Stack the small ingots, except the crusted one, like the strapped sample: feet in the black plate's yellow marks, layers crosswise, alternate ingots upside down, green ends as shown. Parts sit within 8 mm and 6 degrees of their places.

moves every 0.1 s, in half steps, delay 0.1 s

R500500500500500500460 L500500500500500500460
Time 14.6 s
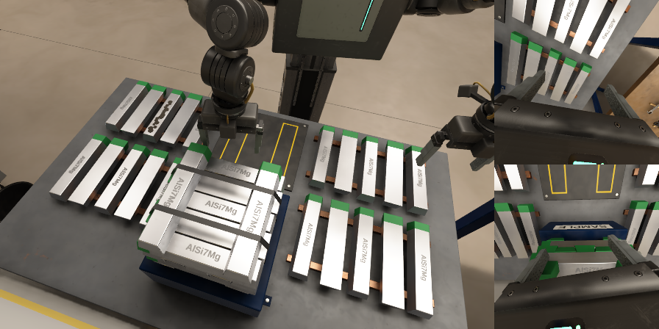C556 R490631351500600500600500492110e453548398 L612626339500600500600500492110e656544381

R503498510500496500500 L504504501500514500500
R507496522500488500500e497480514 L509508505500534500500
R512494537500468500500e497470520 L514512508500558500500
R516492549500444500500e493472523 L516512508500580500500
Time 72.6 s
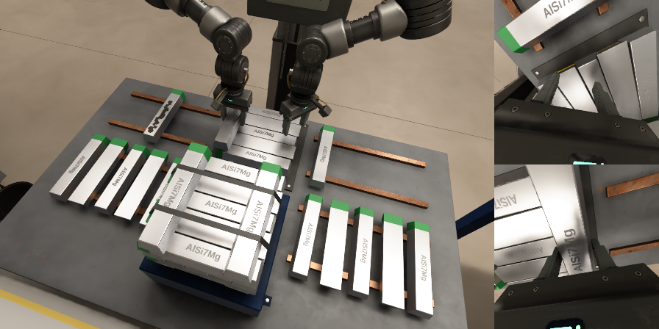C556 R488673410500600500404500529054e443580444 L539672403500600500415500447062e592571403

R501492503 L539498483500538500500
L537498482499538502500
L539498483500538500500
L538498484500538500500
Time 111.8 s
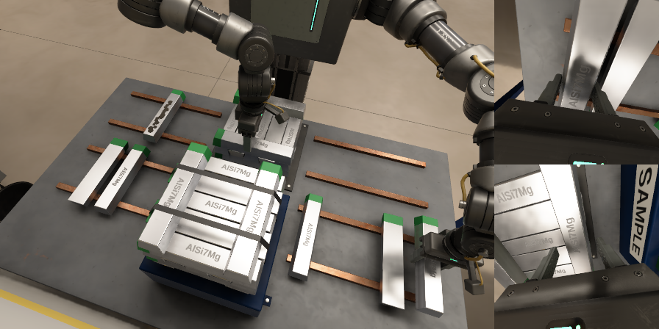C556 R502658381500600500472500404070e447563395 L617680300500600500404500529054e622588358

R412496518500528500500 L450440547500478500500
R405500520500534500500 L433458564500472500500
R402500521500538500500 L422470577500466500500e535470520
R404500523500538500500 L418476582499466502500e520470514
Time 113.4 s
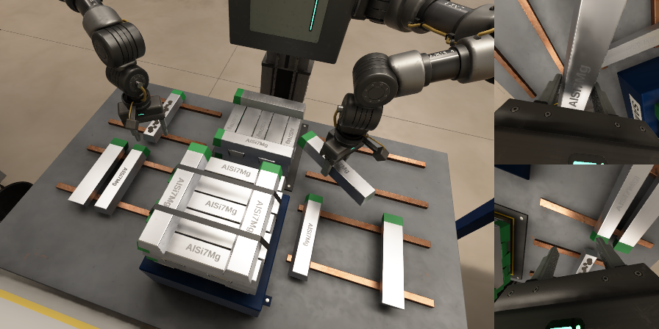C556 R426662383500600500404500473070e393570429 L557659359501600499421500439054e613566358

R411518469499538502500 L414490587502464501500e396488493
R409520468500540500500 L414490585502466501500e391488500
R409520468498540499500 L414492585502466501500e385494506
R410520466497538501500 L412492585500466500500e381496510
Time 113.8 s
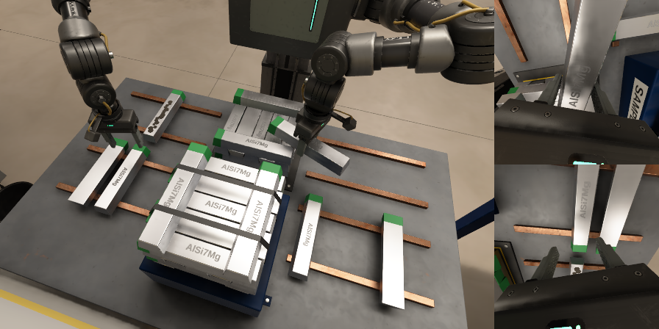C556 R407666377500600501400500501070e391574430 L540658376500600500439500420054e592564356

R417518471499534502500 L415494583500466500500e382496519
R427516472499526502500 L418494582502466501500e387498528
R444512479499514502500 L424496576502470501500e396498533
R463506484499506502500 L435496565501480503500e413500533
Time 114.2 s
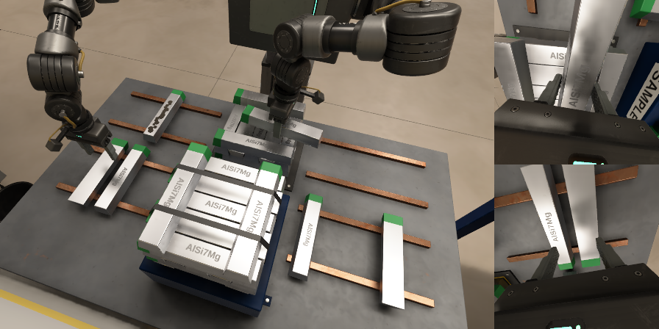C556 R389670370501600501403501525070e392578427 L522658392501600500462500407054e567563360

R479502492 L452500548499490502500e434504527
L472504530e459506517
L488504515e480506507
R503498499 Le494500504
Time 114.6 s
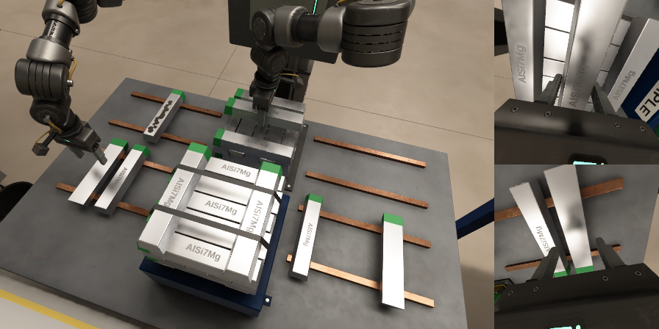C556 R384671368500600500404500528070e394580425 L512659403500600500471500404054e552565365

hold
hold
hold
L499494502
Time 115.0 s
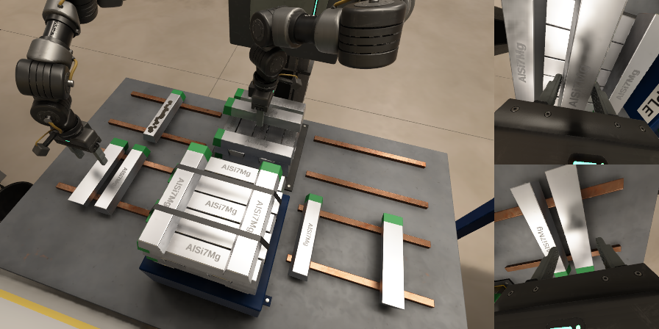C556 R384671368500600500404500528070e394580425 L511660403500600500471500404054e551565365

hold
L502496501
hold
hold
hold
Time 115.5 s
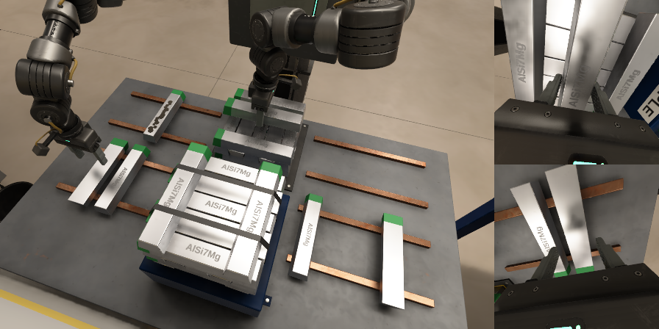C556 R384671368500600500404500528070e394580425 L511660403500600500471500404054e551566365

R501508503 L500500500
R501522503 L500510500
R501542503 L500524500
R499554502 L500532500
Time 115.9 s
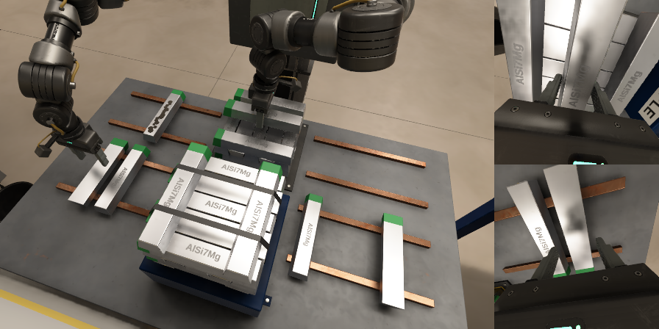C556 R384674368500600500404500528070e394581425 L511662403500600500471500404054e551567365

R500552500 L500528500
R502540501 L499518502
R502524501498500499500 L501508503500498500500e495510502
R501510503 L503502503e500500500
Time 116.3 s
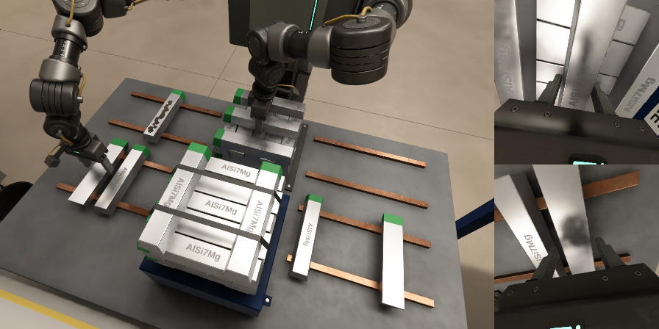C556 R384684368500600500404500528070e395588423 L511669403500600500471500404054e550573365

L502498501e499498502
R502500501 Le503496499
hold
hold
R500498500500500500460 L500502500500500500516
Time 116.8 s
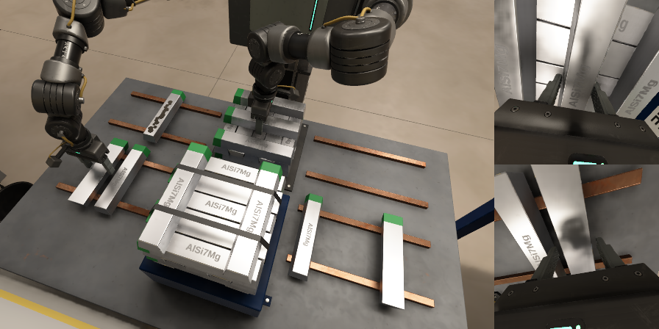C556 R384685368500600500404500528070e395589423 L511669403500600500472500404054e550573364

R500498500500500500460
R500500500500500500460
hold
R500500500500500500460
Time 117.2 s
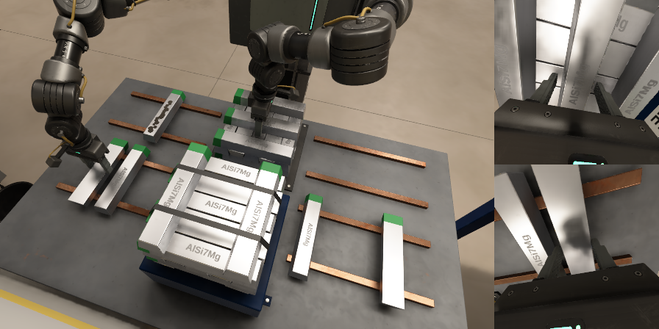C556 R384685368500600500404500528054e395589423 L511669403500600500472500404069e550574364

R500500500500500500490
R500498500500500500490 L502500501
R500492500500500500490 L502492501
R500482500 L502480501
R500460500 L502458501
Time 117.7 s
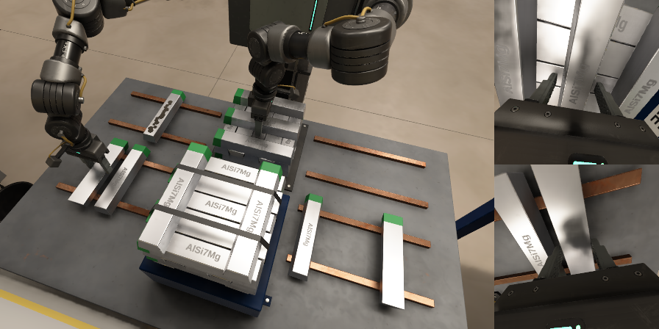C556 R384685368500600500404500528054e394588423 L511668403500600500472500404070e550573365

R504438500 L505444498e516448504
R517424506 L517446489
R533430515500498500500 L532462478500504500500
R554446527500490500500 L550480459500512500500
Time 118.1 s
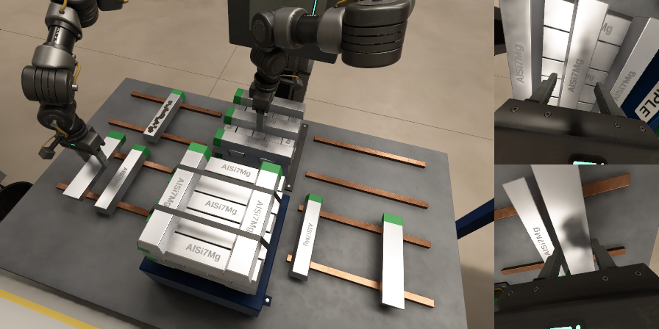C556 R386674369500600500404500528054e393582425 L513658402500600500472500404070e553565365

R575460535500480500500 L562494442500520500500
R586464539500470500500 L572500433500528500500
R593464544500464500500e492468521 L577500431500536500500
R596462545500462500500e497468514 L580500430500538500500
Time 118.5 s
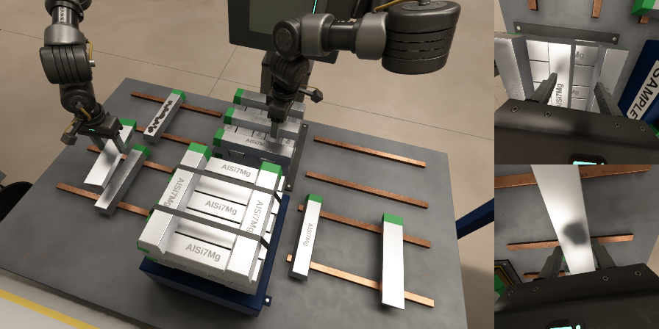C556 R400667376500600500401500512054e389576431 L525657389500600500456500410070e570563359

R598464548501460498500e502472507 L579500427500540500500
R594464544501460498500e506474500 L577502426500538500500
R594466544500462500500e511476493 L574506428500538500500
R594464544500462500500e515472489 L573506425498540499500
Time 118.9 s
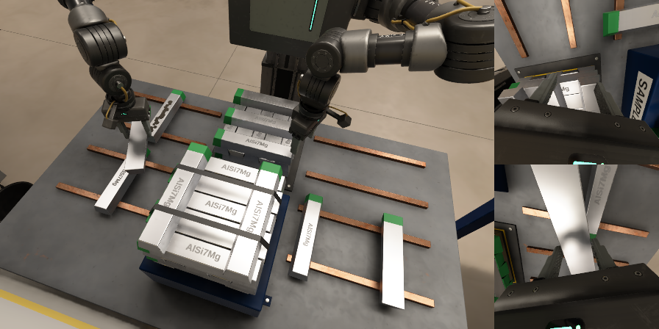C556 R420661385500600500401500484054e389571433 L541657374500600501433501426070e592564356

R596466545501460498500e522472481 L572508422498540499500
R598466541501460498500e530472471 L570510422500538500500
R599468537500460500500e538472463 L569512424500538500500
R602472530500460500500e550470453 L568514423497540501500
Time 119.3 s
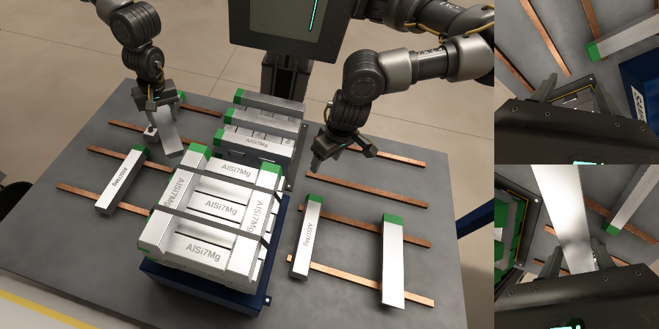C556 R439655394500600499410500457054e393565430 L556659358500600501415501447070e610566358

R606476525503460499500e562470444 L566516420497540501500
R607476517503462499500e572470440 L566518420498538499500
R609480511500460500500e580476436 L566520420500540500500
R610484503500460500500e589482435 L565518418500540500500
